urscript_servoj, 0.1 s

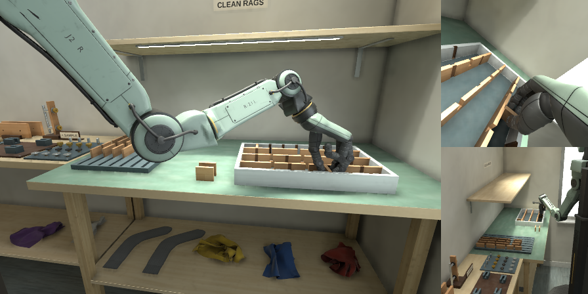R joints -4 27 85 -22 -78 30, 751 -16 54, 3 -5 -100, 88 -48 5, 13, tips 20 42 149, 31 74 150, 8 73 150, -13 45 71. Torso joints 620. Base. Camera 255 -464 295, 35 89 -28, 93 -37 -2
servoj([-0.0692, 0.4650, 1.4783, -0.3842, -1.3541, 0.5284])
rq_move(227)
set_thumb([0.020, 0.042, 0.149])
set_index([0.031, 0.074, 0.150])
set_middle([0.008, 0.073, 0.150])
set_ring([-0.013, 0.045, 0.071])
set_torso([0.620])
set_base([0.000, 0.000, 0.0000])

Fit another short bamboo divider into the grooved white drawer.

servoj([-0.0698, 0.4773, 1.5218, -0.3781, -1.4042, 0.5042])
rq_move(219)
set_thumb([0.020, 0.039, 0.149])
set_middle([0.008, 0.074, 0.150])
set_ring([-0.013, 0.046, 0.075])
set_base([0.000, 0.000, -0.0002])
